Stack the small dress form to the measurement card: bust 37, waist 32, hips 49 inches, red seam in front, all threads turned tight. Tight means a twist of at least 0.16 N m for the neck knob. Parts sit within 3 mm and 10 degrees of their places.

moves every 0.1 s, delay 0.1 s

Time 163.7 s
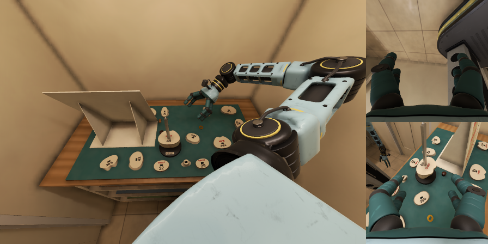C552 R514605352433561458447500585092t519446631i519554631m481554631r481446631e593544317 L474746155538590480507519598112t519566631i519434631m481434631r481566631e451620173 E454550

hold
R509504506501502498500
R520508514502505497500
R534513524503508495500
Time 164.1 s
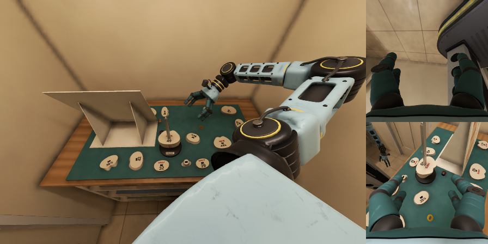C552 R515605353433562459448500585092t519446631i519554631m481554631r481446631e593544317 L475746156538590480507518598112t519566631i519434631m481434631r481566631e451620173 E454550

R543516531504511493500
R549518536504513491500
R552518539505514489500
R553518540505515488500
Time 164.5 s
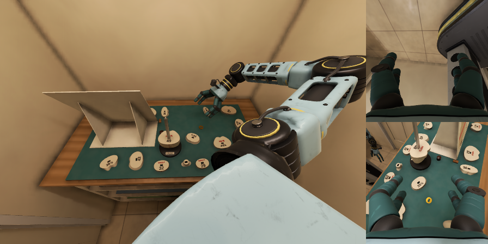C552 R531611365434569471460500592092t519446631i519554631m481554631r481446631e594543316 L475746156538590480507518598112t519566631i519434631m481434631r481566631e451620173 E454550

R554518541505516487500
R553519541504517487500
R553519541504517487500
R553520541503517486500
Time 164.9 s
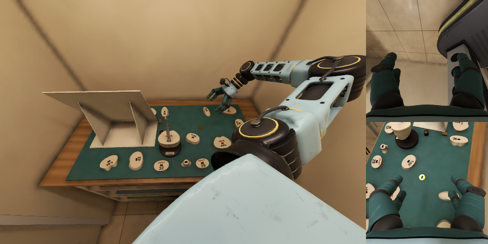C552 R548618379440579486477500597092t519446631i519554631m481554631r481446631e592544318 L475746156538590480507518598112t519566631i519434631m481434631r481566631e451620173 E454550

R552521542503517486500
R551523542502518485500
R550525541501519485500
R546529538501518485500
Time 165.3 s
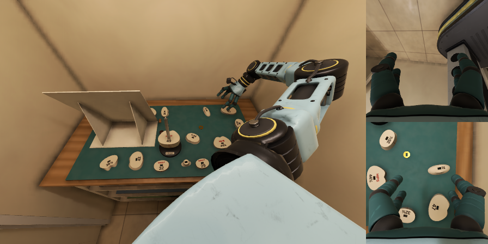C552 R563624391449586496493501600092t519446631i519554631m481554631r481446631e590547322 L475746155538590480507518598112t519566631i519434631m481434631r481566631e451620173 E454550

R539531533500517486500
R529531524500515488500
R518527516500512490500
R509519508
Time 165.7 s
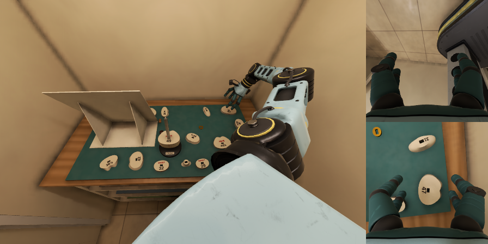C552 R575634402462592504511501599092t519446631i519554631m481554631r481446631e583556328 L475745155538590480507519598112t519566631i519434631m481434631r481566631e451620173 E454550

hold
hold
hold
hold
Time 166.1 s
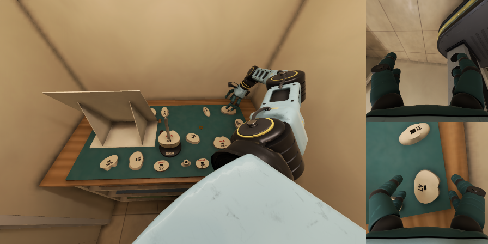C552 R577638403466594505516500599092t519446631i519554631m481554631r481446631e580559330 L475745155538590480507519598112t519566631i519434631m481434631r481566631e451620173 E454550

R498507499
R497516498
R497525497
R498528498
R499526498
